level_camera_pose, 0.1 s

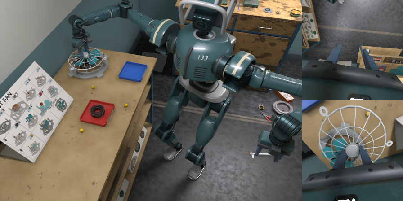R -409 890 1159, 0 100 0, -44 0 -90, 39. L 438 869 468, 0 100 0, 92 0 -40, 60. Base. Camera 1065, -1 75 66, 100 2 0
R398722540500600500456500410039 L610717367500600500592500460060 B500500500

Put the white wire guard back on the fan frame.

R394722553500600500456500410000
